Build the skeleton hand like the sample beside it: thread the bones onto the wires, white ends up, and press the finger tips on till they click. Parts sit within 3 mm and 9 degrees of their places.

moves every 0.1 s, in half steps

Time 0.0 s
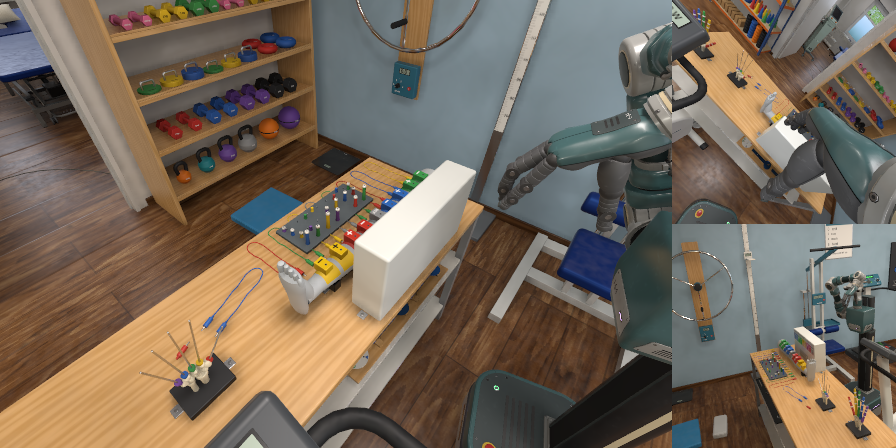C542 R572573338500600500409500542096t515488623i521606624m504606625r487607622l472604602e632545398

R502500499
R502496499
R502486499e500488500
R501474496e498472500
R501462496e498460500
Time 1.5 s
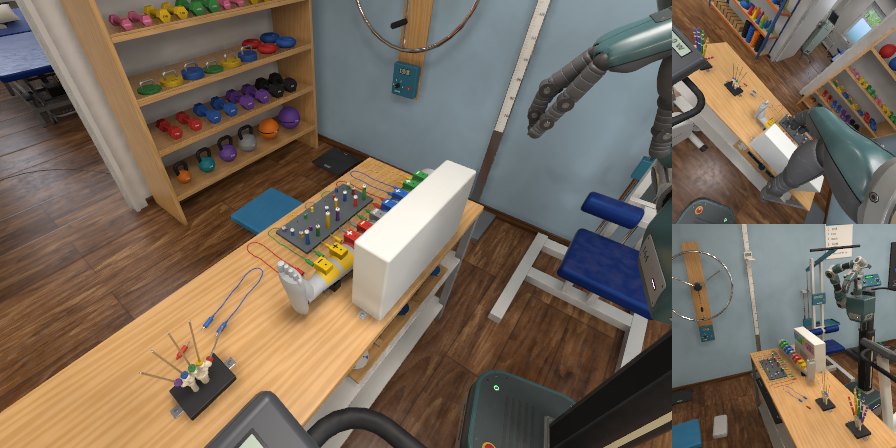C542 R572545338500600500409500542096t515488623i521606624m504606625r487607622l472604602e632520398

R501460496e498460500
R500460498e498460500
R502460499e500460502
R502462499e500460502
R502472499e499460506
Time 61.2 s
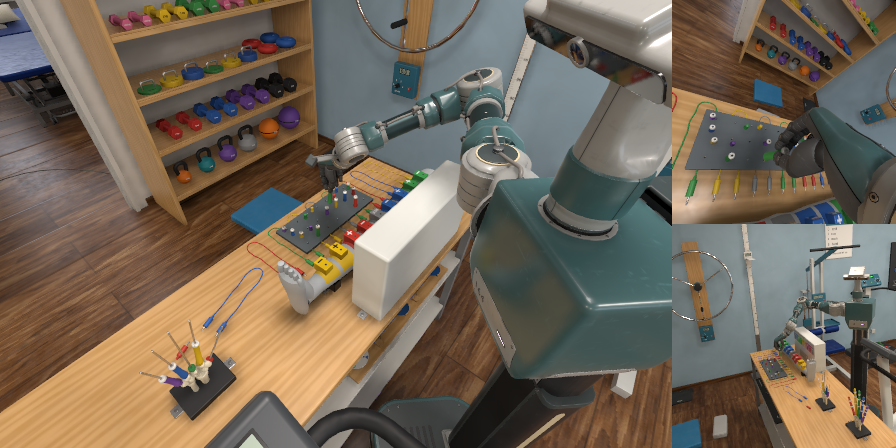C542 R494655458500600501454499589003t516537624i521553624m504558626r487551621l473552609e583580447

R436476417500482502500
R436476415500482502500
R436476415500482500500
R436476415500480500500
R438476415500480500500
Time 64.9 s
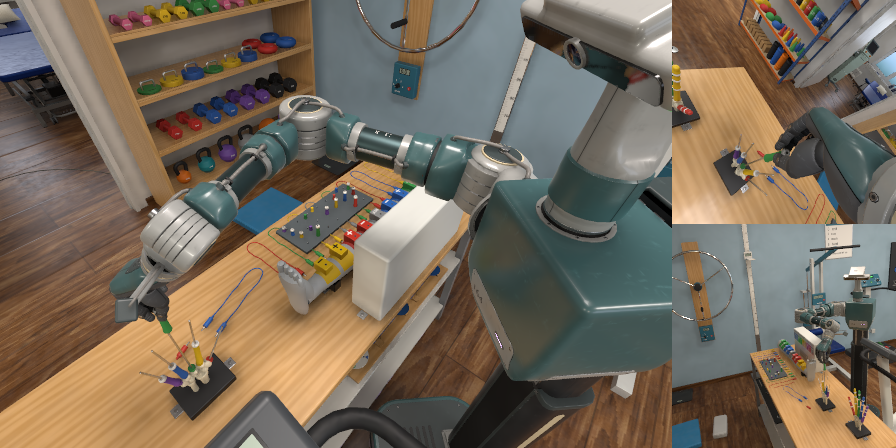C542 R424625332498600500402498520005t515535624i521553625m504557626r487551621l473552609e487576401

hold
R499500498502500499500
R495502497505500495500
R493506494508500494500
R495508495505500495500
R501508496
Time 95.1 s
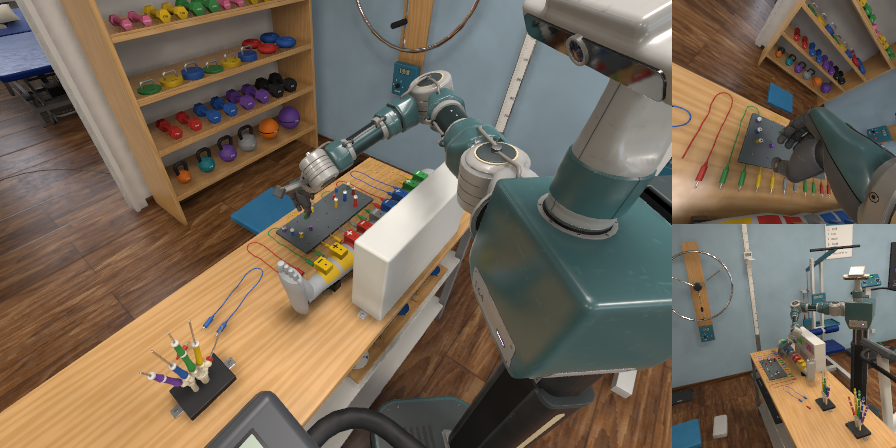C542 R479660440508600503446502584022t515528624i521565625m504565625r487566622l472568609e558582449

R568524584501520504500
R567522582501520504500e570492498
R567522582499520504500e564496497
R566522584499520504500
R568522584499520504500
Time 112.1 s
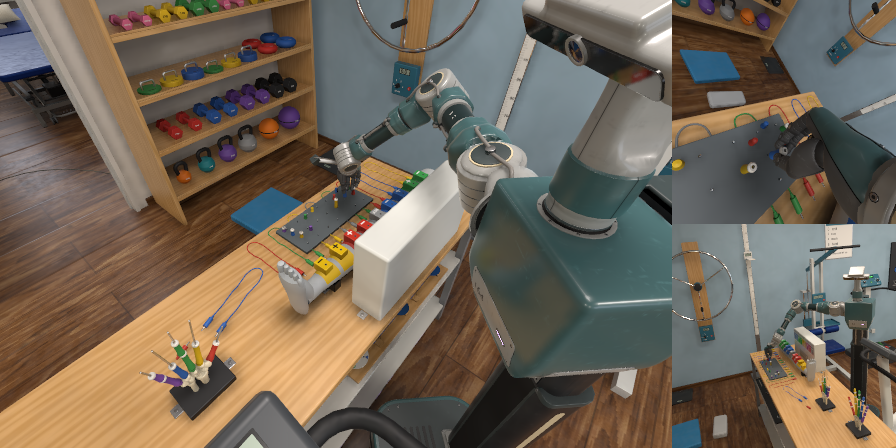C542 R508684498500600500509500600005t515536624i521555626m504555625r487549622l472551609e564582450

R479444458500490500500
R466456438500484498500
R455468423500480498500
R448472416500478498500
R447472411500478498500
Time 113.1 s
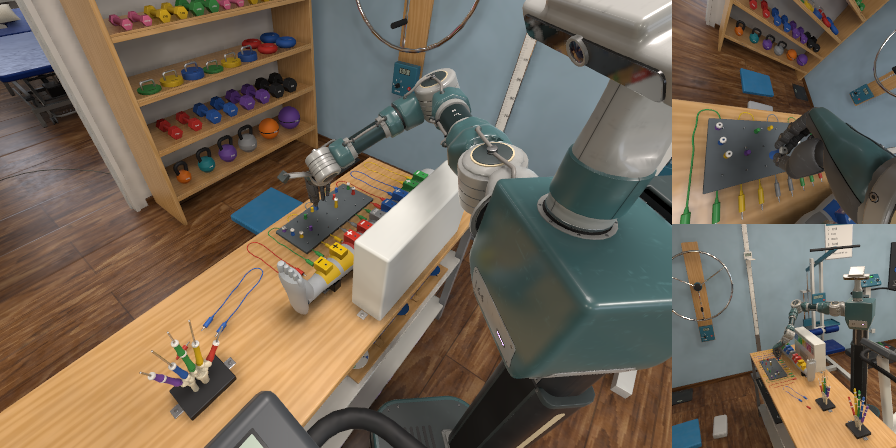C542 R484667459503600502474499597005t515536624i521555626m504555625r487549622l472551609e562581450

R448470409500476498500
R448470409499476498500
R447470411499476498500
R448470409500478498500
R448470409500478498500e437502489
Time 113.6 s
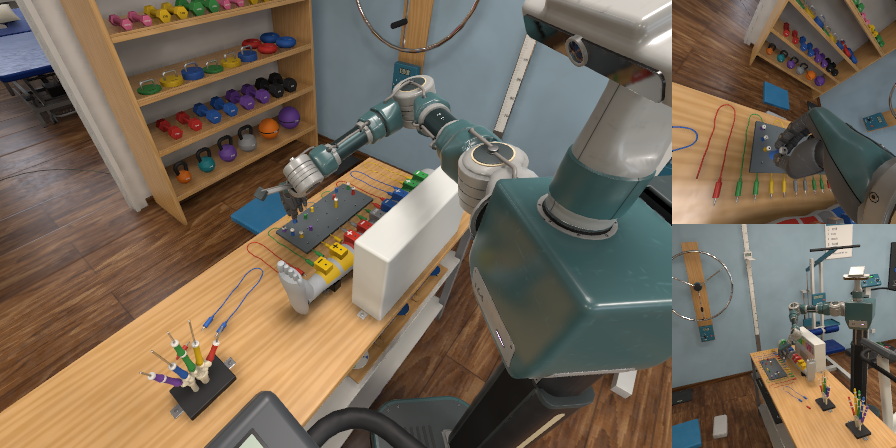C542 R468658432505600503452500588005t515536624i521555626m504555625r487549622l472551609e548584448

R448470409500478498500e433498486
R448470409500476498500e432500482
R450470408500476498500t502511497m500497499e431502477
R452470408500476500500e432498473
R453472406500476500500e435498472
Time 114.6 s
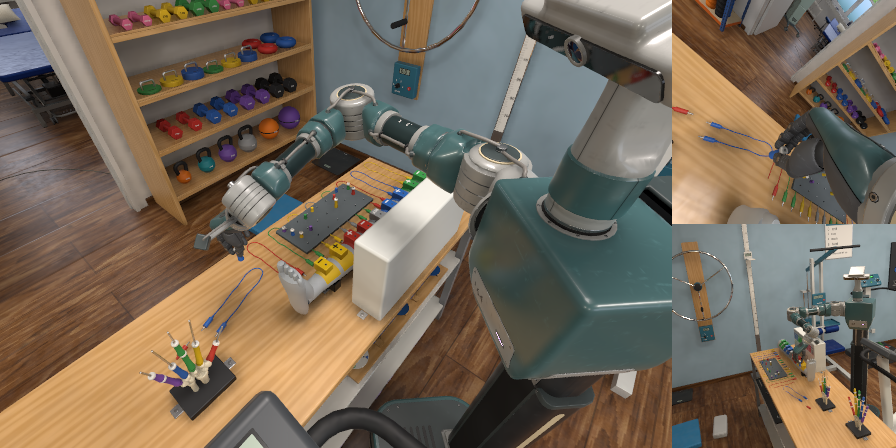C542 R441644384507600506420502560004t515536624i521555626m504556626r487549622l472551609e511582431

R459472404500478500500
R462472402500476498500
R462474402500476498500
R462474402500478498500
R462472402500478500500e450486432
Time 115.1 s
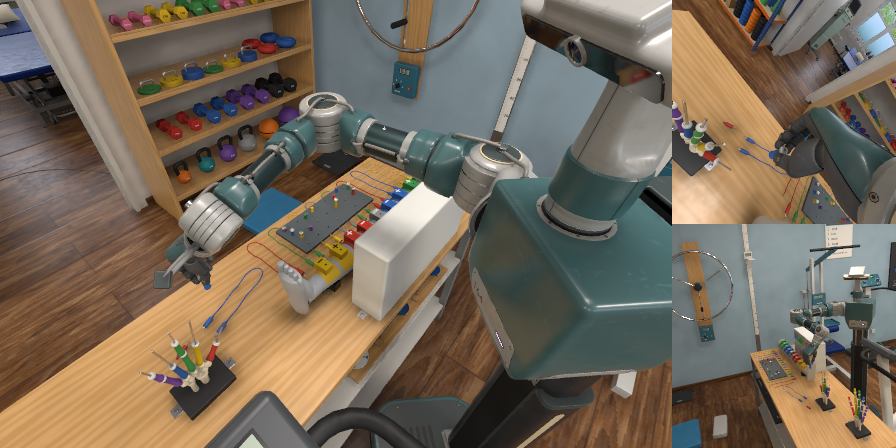C542 R430637358508599508409503542004t515536624i521555626m504556626r487549622l472551609e495580415

R462474400500476500500e455486431
R462474402500476500500e458490428
R462474402500478498500e463488425
R463474405500478498500
R468480412500478500500
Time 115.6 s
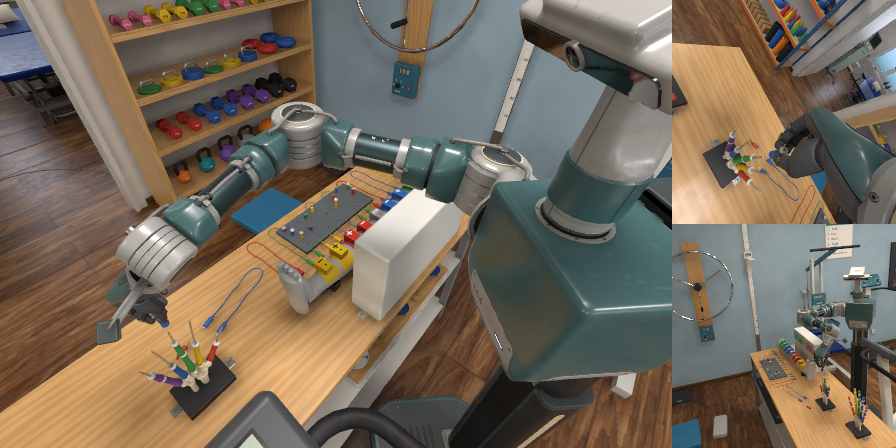C542 R420630332507599511402505521004t515536624i521555626m504556626r487549622l472551609e484576395

R474492428500482500500
R483510451500488500500t502510497i499492497m501496498
R494528476
R501530494
hold
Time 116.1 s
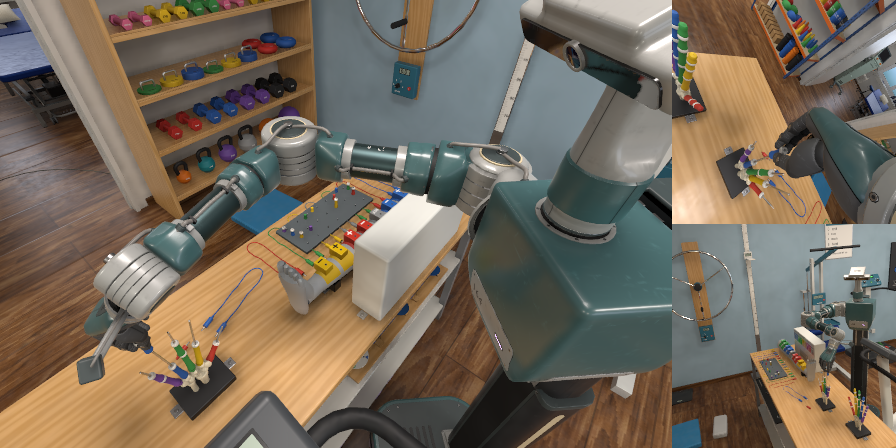C542 R416634324507599511401505514005t516536624i521555626m504555625r487549622l472551609e481579386

hold
R503498497500498500500
hold
hold
R502502499498502500500
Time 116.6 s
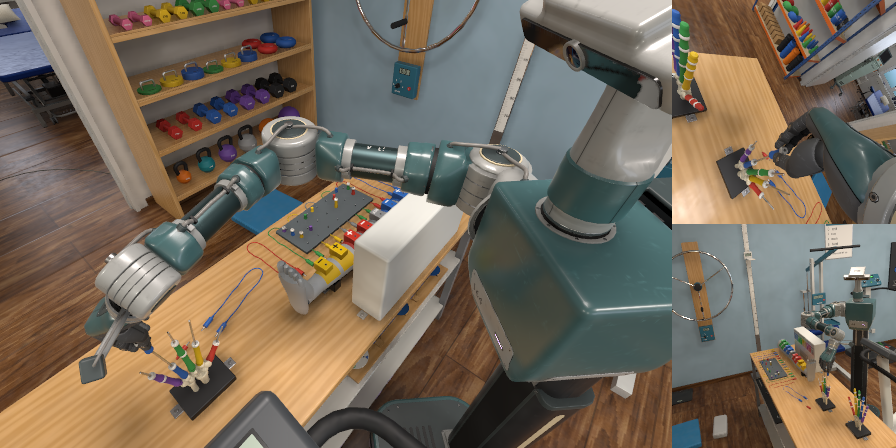C542 R416635324507599511401505513005t516536624i521555626m504555625r487549622l472551609e481579386

R500506502495502497500
R499508504495500495500
R500508502
R502510499
R504510499
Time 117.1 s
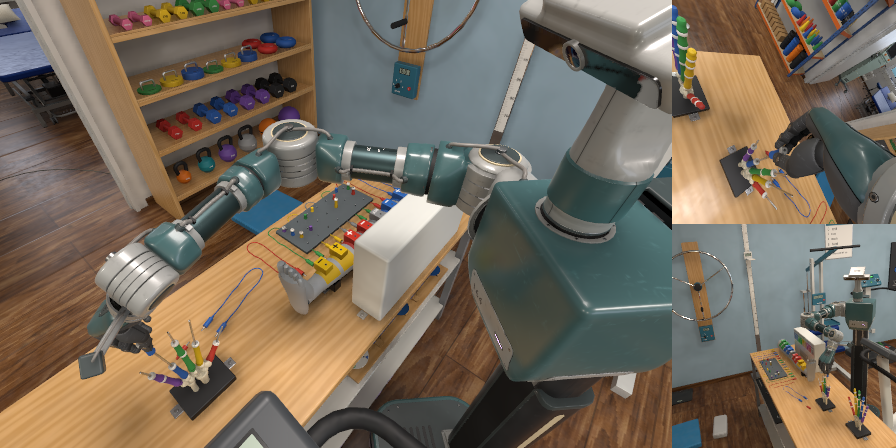C542 R416637324509599508401508514005t516536624i521555626m504555625r487549622l472551609e481581387

R504508499
hold
R502502499
hold
hold
hold
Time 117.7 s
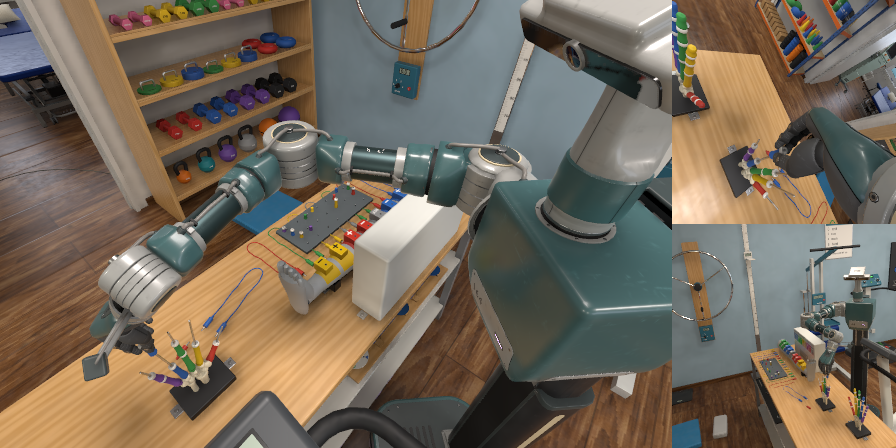C542 R416638325509599508401508514005t516536624i521555626m504555625r487549622l472551609e482582387

hold
R504498499
hold
hold
hold
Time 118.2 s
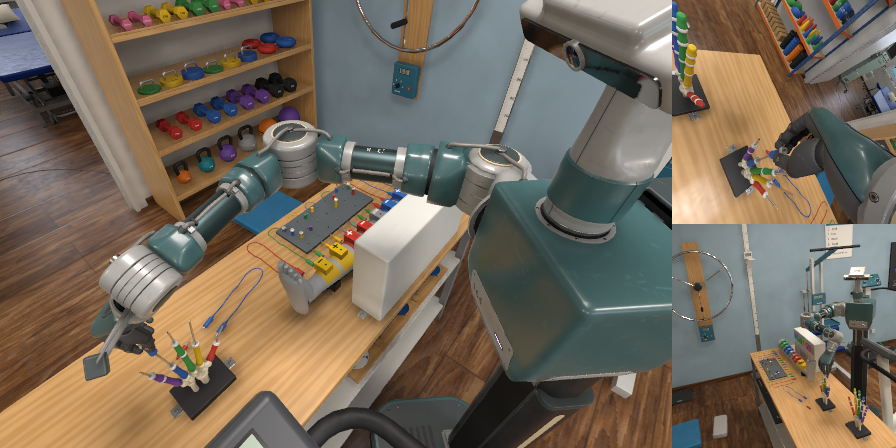C542 R416638325509599508401508514005t516536624i521555626m504555625r487549622l472551609e482582387

R504514501e500502500
R505534503t500508498i499494498m500497499e499512498
R507556504t500503499i500498499m500499499e501526502
R509568504t500499500i500501500m500501500r500501500l500501500e503534505
R509562504i500501500m500501500r500502500l500502500
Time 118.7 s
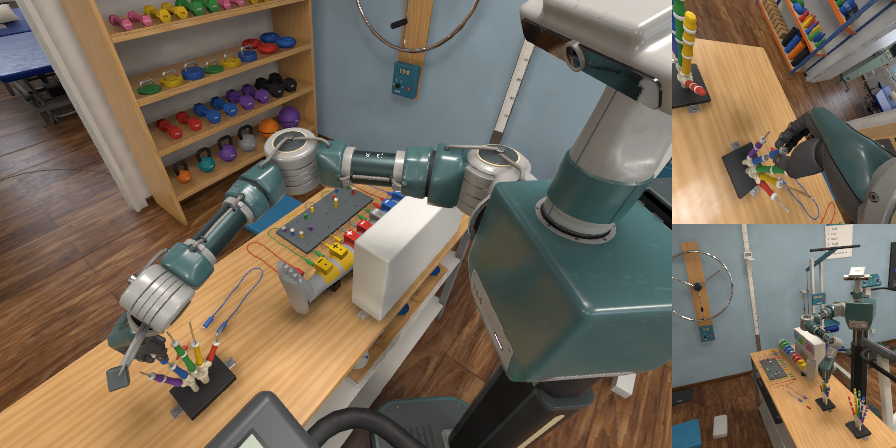C542 R417651326509599508401508514007t515535624i521557626m504557626r487550622l472552609e482586388

R505542503r500501500l500501500
R504520499m500501500r500501500l500501500
R504506499t500496500i500504500m500504500r500504500l500504500
Rt500494499i500508499m500507499r500510500l500509500
Rt500495500r500512500l500511500
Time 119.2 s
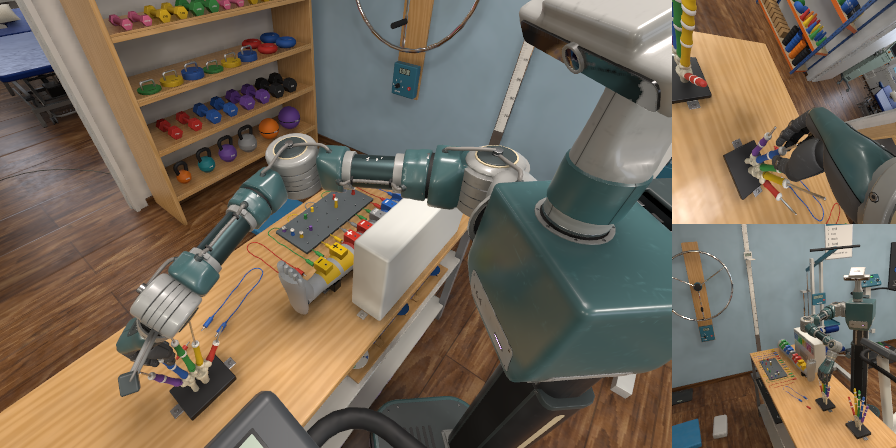C542 R418655327509599508401508514017t515530624i521562625m504562625r487557622l472559609e482589388

Rt500499500i500503500m500503500l501507500
Rl500505500
Ri500498500l500502500
Rm500499500
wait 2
R499478496i500501500m500501500r500501500l500501500
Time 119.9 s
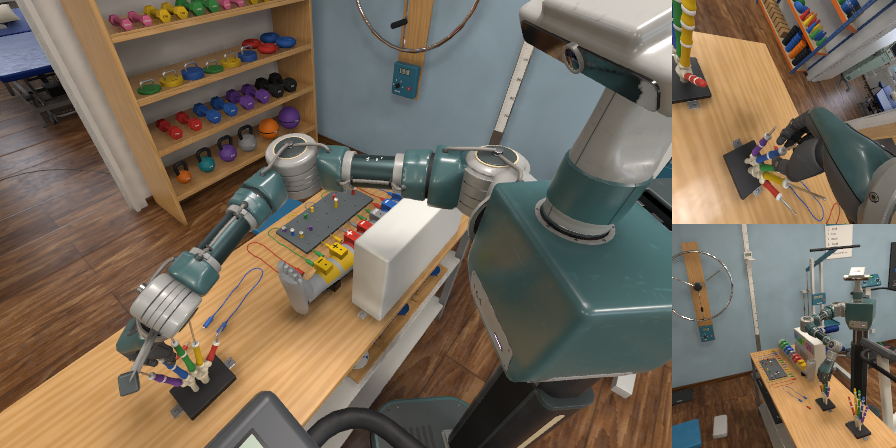C542 R418655327509599508401508514018t516530624i521563625m504563625r487563622l472565609e482589388

R498454493t499499500i500502500m500502500r500502500l500502500
R496430491
R499424494500502500500t500498500i500502500m500502500l500502500e497462495
R507434514500506500500e503466513
R518458537500510500500t500499500e511476531
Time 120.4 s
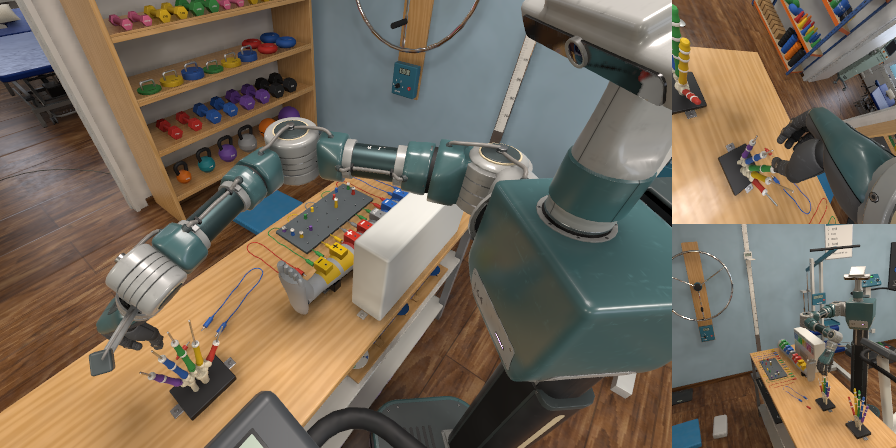C542 R417639327509599508402508516022t515529624i521565625m504565625r487565622l472568609e482581389

R528488562500514502500
R536504581500516502500
R541514592500520502500
R544516597501522502500
R544518599501520502500e544502574
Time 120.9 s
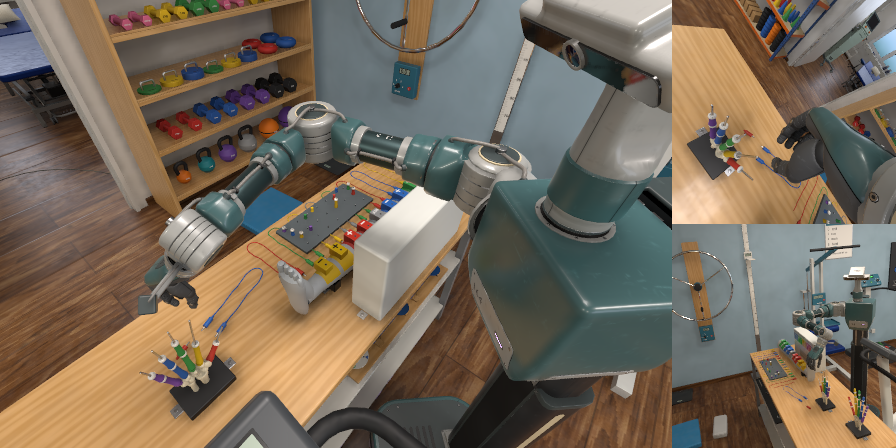C542 R426640348508599506405506531022t515528624i521565625m504566625r487565622l472568609e490582408

R546518600500520500500
R546516598500522502500
R546516598500522502500
R544516597502522500500
R546518598502522500500e564502559
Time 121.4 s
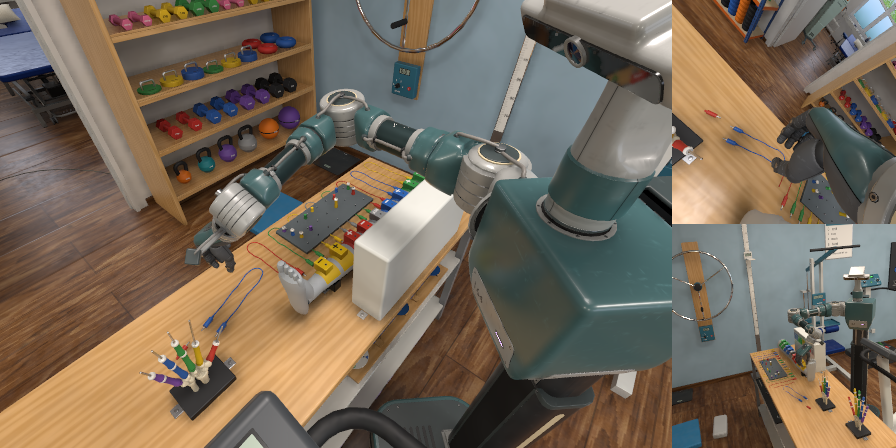C542 R439645378508600504414504551022t515528624i521565625m504566625r487565622l472568609e505583427

R546520598500520502500e569498556
R548518598500520502500
R551520597501522502500
R551522595501522502500
R551522595500522502500
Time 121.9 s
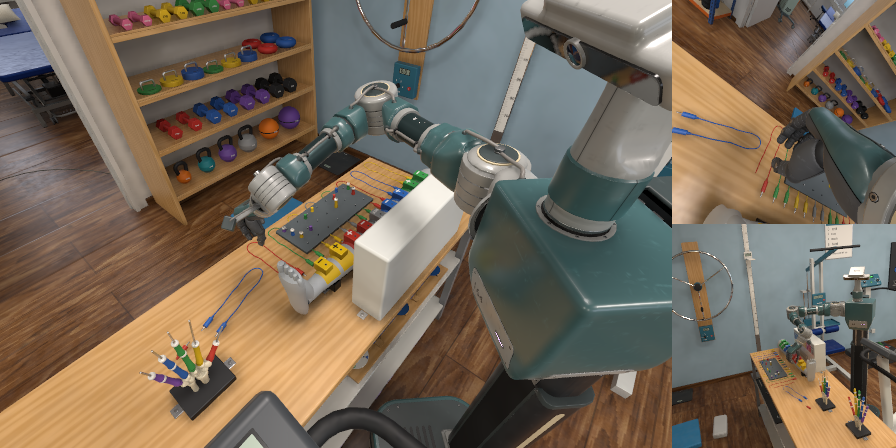C542 R452651404506600503426503567022t515528624i521565625m504566625r487565622l472568609e525584440

R552522593500520502500
R554524591501520502500
R554526591501522502500
R554526591500522502500
R556526592500522502500
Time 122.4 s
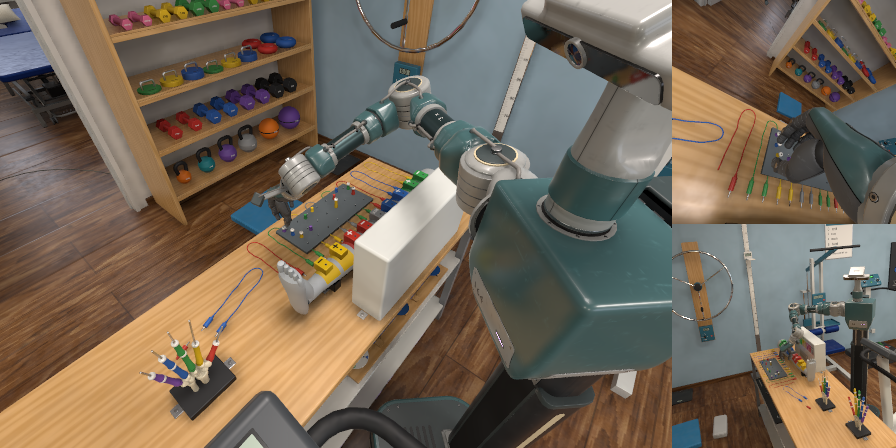C542 R465658429505600501440502580022t515528624i521565625m504566625r487565622l472568609e545584448

R556526592501522502500
R556528592501522502500
R556528592500520502500
R556526590500520502500
R556526590501522502500
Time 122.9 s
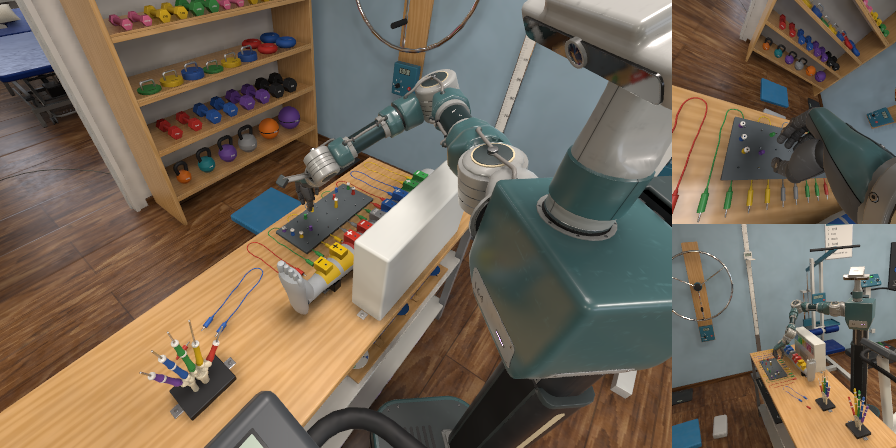C542 R478665452503600500455501589022t515528624i521565625m504566625r487565622l472568609e562582450

R556526590501522502500
R556526590500522502500
R556526590500522502500
R555526589501520502500
R553528587501520502500
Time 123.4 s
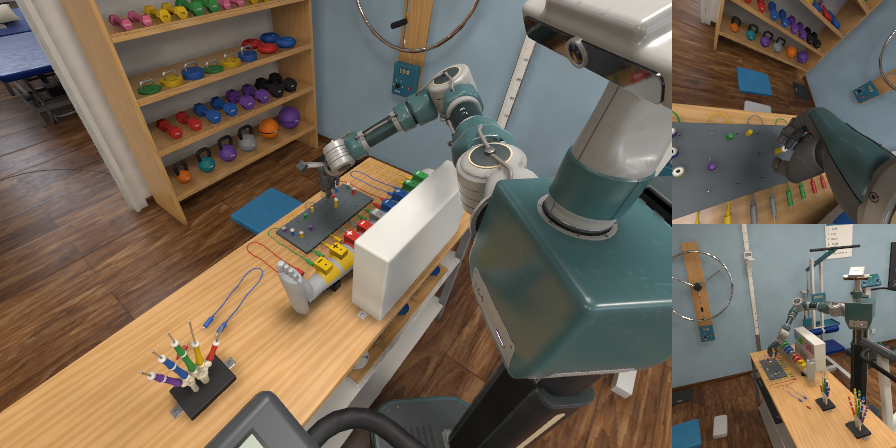C542 R494673479501600500475500597022t515528624i521565625m504566625r487565622l472568609e569579449

R546536573500518502500
R536544556500514500500
R521548532502508500500
R507544512
R502526500
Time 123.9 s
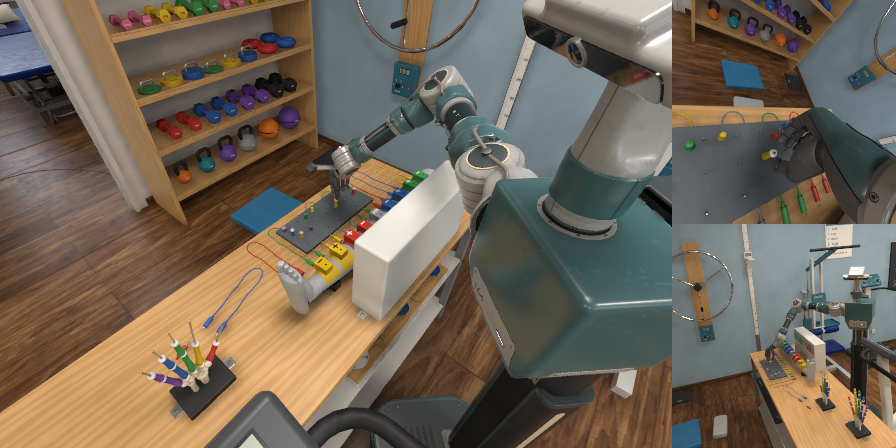C542 R501685490500600500484500599022t515528624i521566625m504566625r487565622l472568609e565580450

hold
hold
hold
hold
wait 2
Re498510501
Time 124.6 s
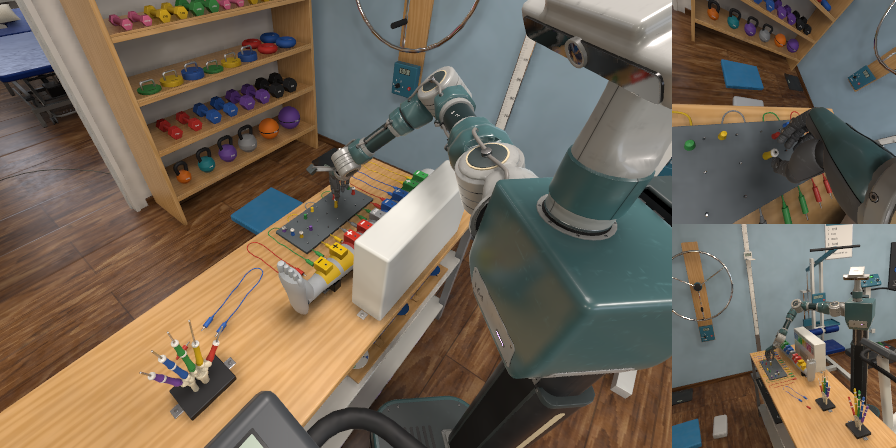C542 R500685490500600500484500599022t515528624i521566625m504566625r487565622l472568609e565581450

hold
R500500498
hold
R501500496t500501500l500499500
R501510496i500499500m500499500
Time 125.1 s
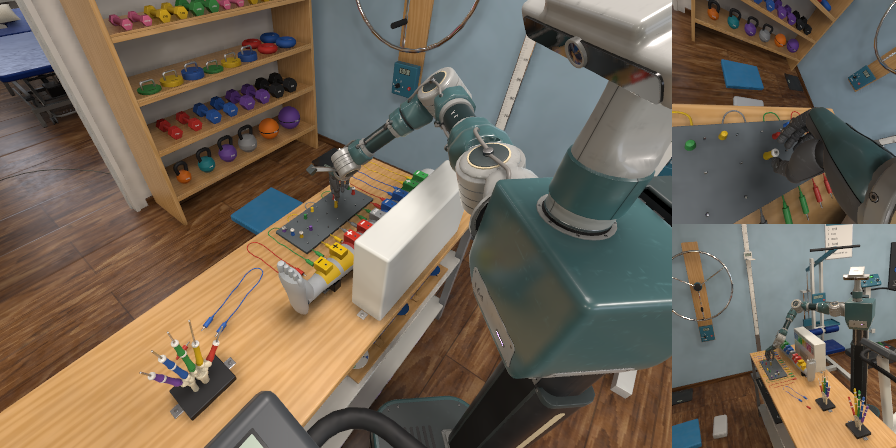C542 R500685490500600500484500599022t515528624i521566625m504566625r487565622l472568609e565581450

R500520498t500503500i500497500m500497500r500497500l500497500
R500528498i500499500m500499500r500496500l500496500
R502528499t500507498i500497499m500499499r500495500l501495500
R500518498t500504500i500496500m500496500r500496500l501495500
R502506499i500496500r500494500l500494500
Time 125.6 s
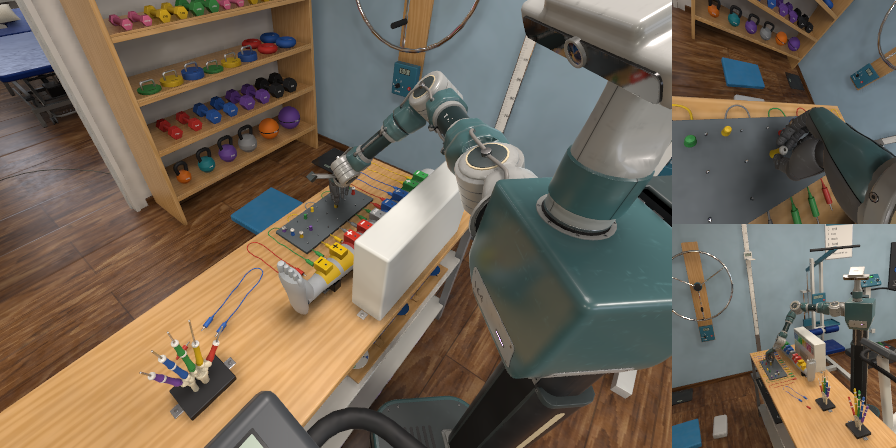C542 R500692490500600500484500599012t515534624i521561625m504562625r487560622l473561609e560583450

Rt500501501i500497501r500494500l500494500
Rt500503500i500495500m500495500r500494500l500494500
R500500498t500504500i500495500m500495500r500494500l500495500
Rt500501500i500497500m500495500
R501496496t500504499i500498499m500500499r500499500l500500499
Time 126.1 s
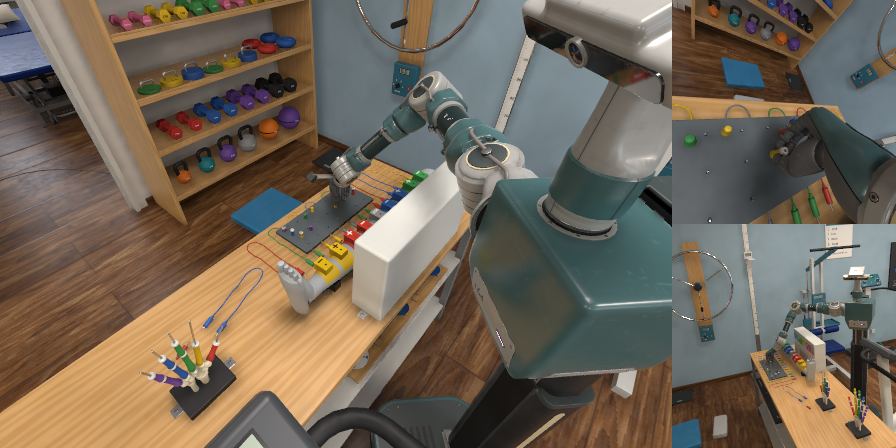C542 R500692490500600500484500599008t515535625i521557626m504557626r487551622l472553610e560583450

R503478497t501508497i499496498m500500499l500501500
R501458496t501511496i499495498m500499498
R495442486498498500500m500497499
R485438470498496501500t500506499m501496499l500499500
R473448448500492502500
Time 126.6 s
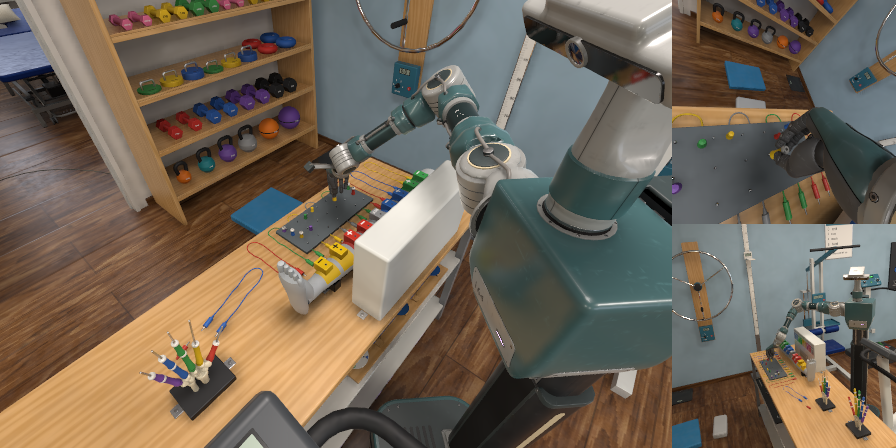C542 R498680486500600499482501598005t515538624i521556625m504559626r487552622l472554609e567580450

R463462431500486502500m501495498
R454468419500484502500t500508497
R451468414499484504500t500507497i500497499m500496498
R449468412499484504500
R450468410499482504500t500506498
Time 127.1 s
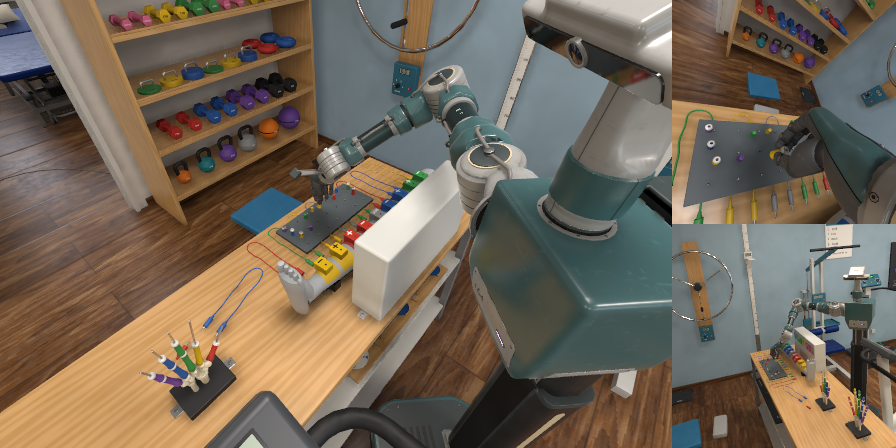C542 R485671464497600499468500595005t515537624i521556625m504558626r487552622l472554609e566580450

R450466410499482504500
R452466410500482502500
R450466410500482502500
R449466412499484504500
R449468412497484503500
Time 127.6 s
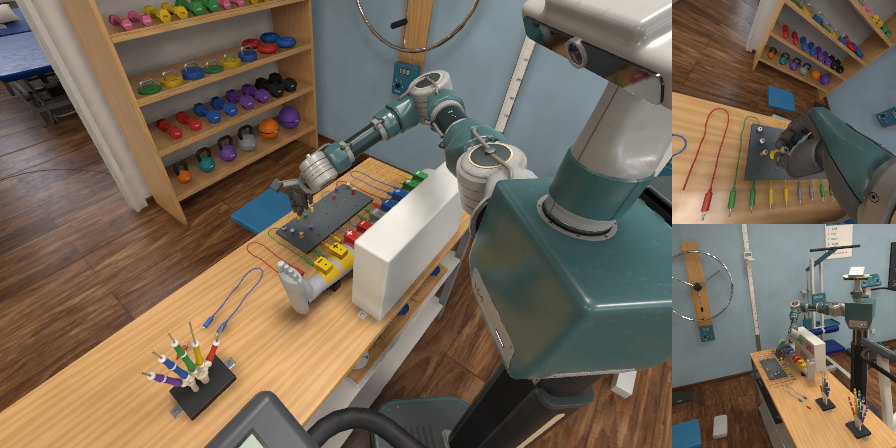C542 R473663443495600498454500589005t515537624i521556625m504558625r487552622l472554609e558582449

R452468410497482503500t500508498m500496498
R452466410499482504500e446506495
R452466410499484504500i500496499m500495498r500499500e438500491
R452466410499484504500e437500489
R454468409499482504500t499508498e436498484
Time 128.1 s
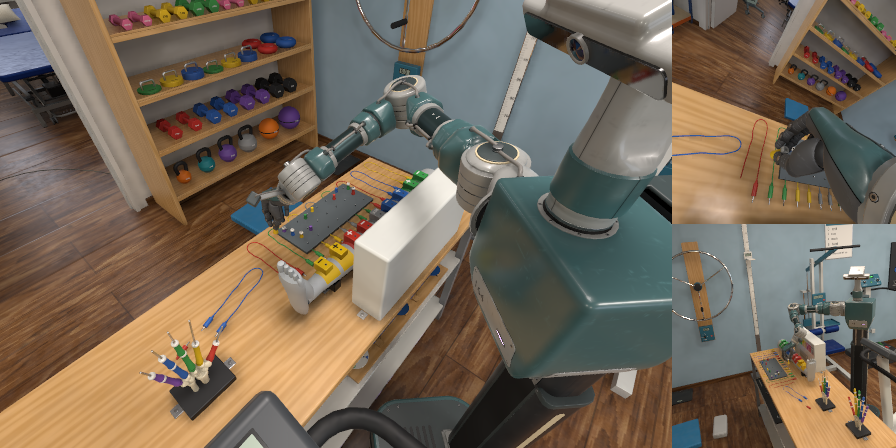C542 R458654417492600495440499580004t516538624i521555625m503558625r487551622l472554609e543584447

R457466407500482502500t499509497i499496499m501494498l501499500e435498480
R459466408500482502500
R461468406499482504500t500510497i499495499r500499500
R461468404499484504500i500495498m500493497
R466468403499484504500
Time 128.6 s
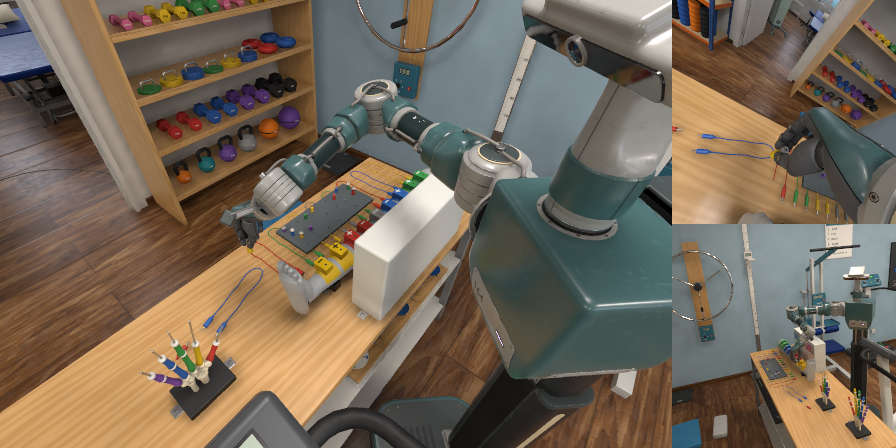C542 R446645392491599494428498569004t515538624i521555625m504558626r487550622l473553609e525583440

R466468403499482504500e437492464
R468470402499482504500m501493497e436486460
R471470400499484504500
R473470401499484504500
R475470401499482504500
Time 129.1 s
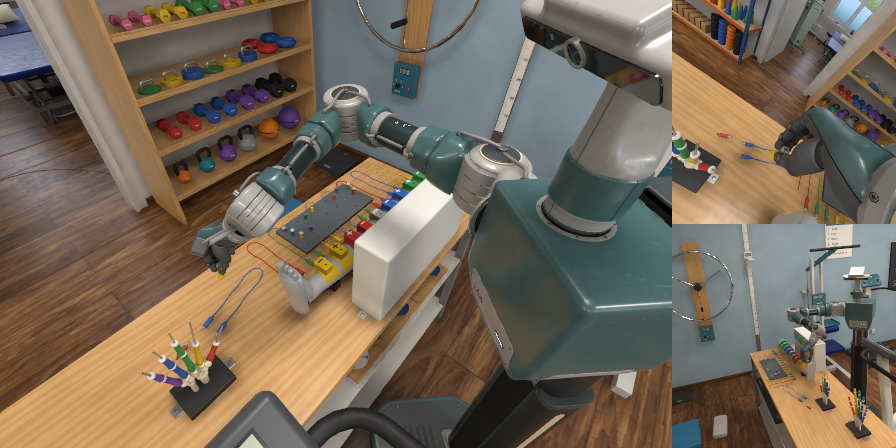C542 R438638366489599491418496557003t515538624i522554625m504558626r487550622l473553609e507581428

R475470399499482504500
R475470401499484504500e449488447
R478474412500486502500
R482480428500488502500
R489498452500492502500
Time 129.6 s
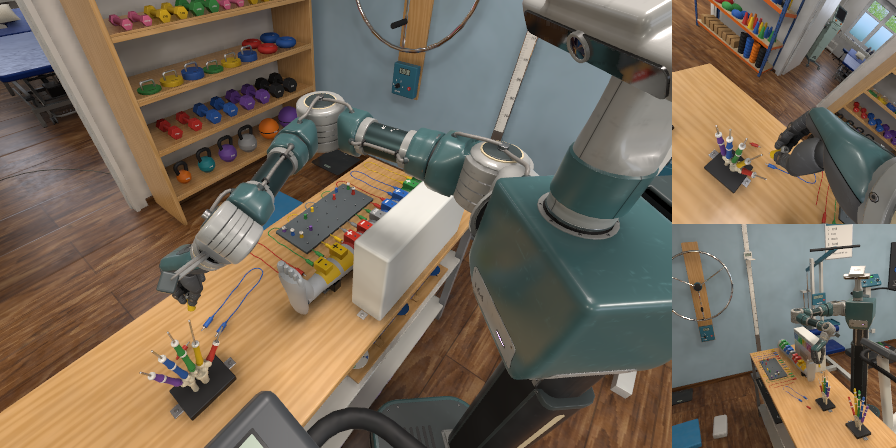C542 R431632343488599489411494545003t515538624i522554625m504558626r487550622l473553609e494579413

R493512471498494501500
hold
R501504496
hold
Ri499497499m501492496
hold
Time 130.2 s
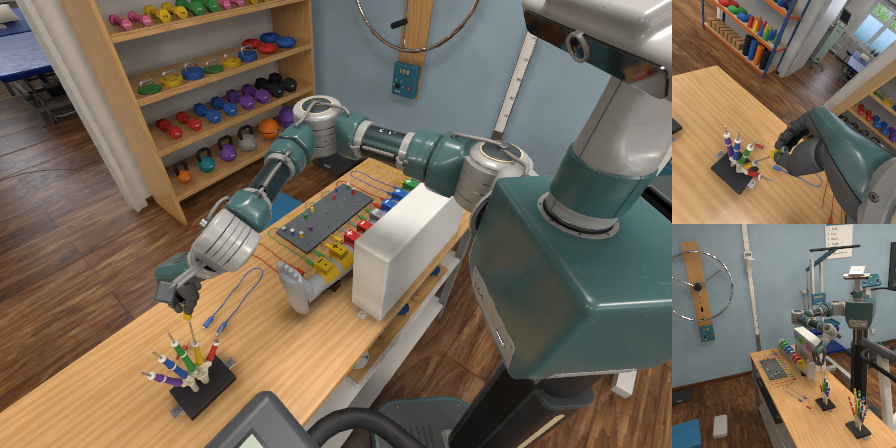C542 R430634341488599488410494544003t515538624i521554625m504558626r487550622l473553609e493580411

hold
hold
R504498499
hold
hold
hold
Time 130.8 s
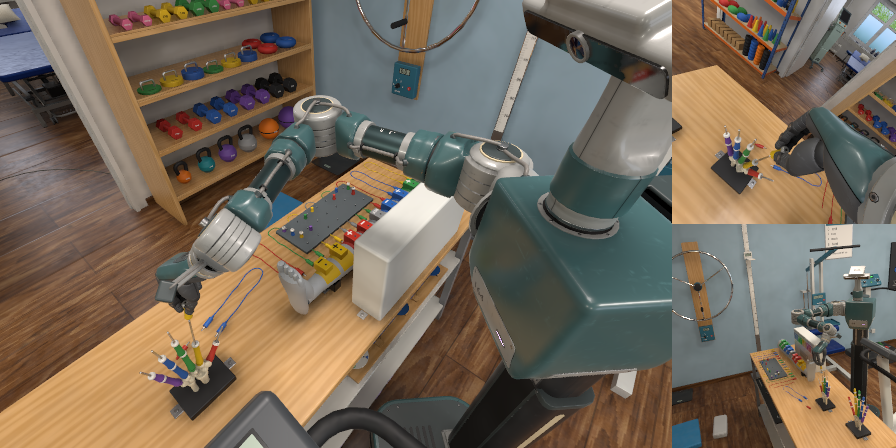C542 R431634341488599488410494544004t515538624i521555625m504558626r487550622l473553609e493580412

R503500497502500500500
R501504496504500501500
R501508494504500501500
R501510494
R501510496
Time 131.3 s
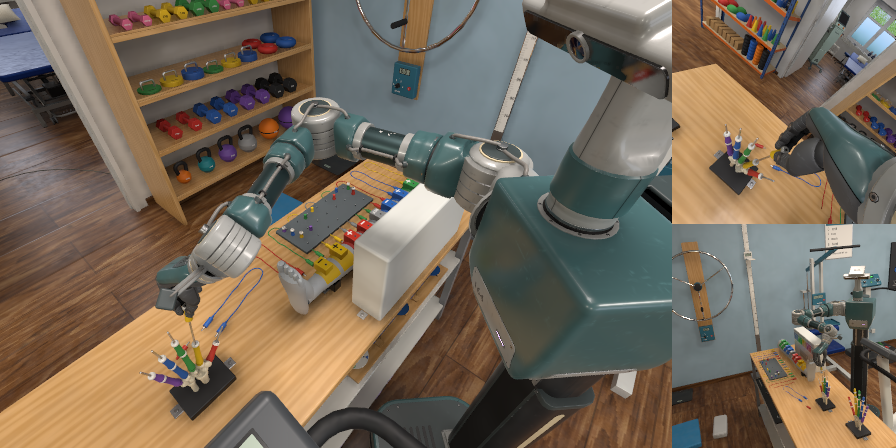C542 R430635341488599490410493544004t515538624i521555625m504558626r487550622l473553609e492581410

R500512498e497500497
R501512496
hold
Rt499511496i500497499
R502500499
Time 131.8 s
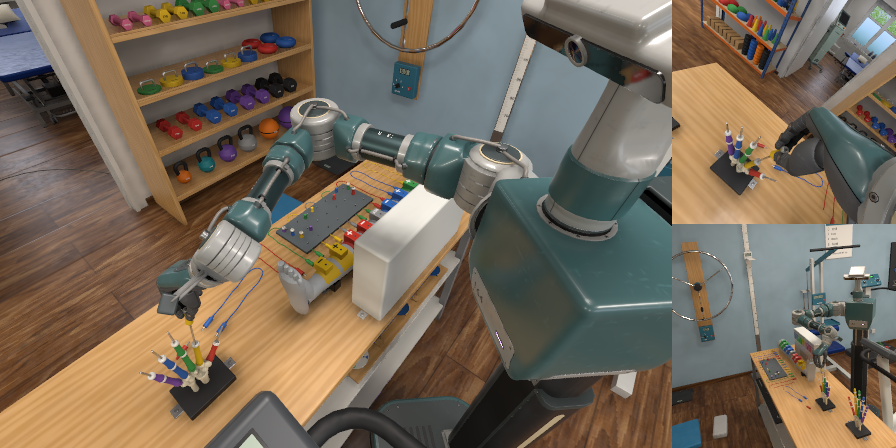C542 R430637341488599490410493544004t515538624i521555625m504558626r487550622l473553609e492581410

hold
hold
R500510498
R499526496t499509497i499498499
R498546491t499504499i500499500m500496499
